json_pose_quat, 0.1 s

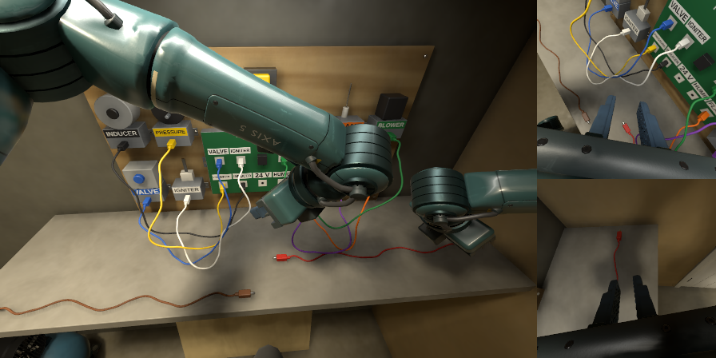R 407 -376 130, 25 -65 -72, -94 -34 -1, 20. L 414 6 205, 47 49 -73, 77 -63 6, 32. Base. Head 0 35. Camera 117 0 477, 81 0 -58, 0 -100 0
{"right": {"position": [0.407, -0.376, 0.130], "rotation": [0.210, 0.759, -0.533, 0.309], "gripper": 0.020}, "left": {"position": [0.414, 0.006, 0.205], "rotation": [0.129, -0.837, -0.408, -0.341], "gripper": 0.032}, "base": [0.000, 0.000, 0.000], "head": [0.000, 0.619]}

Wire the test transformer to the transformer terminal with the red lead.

{"right": {"position": [0.413, -0.428, 0.121], "rotation": [0.236, 0.717, -0.586, 0.295]}, "left": {"position": [0.406, -0.016, 0.167], "rotation": [0.139, -0.813, -0.460, -0.328]}}
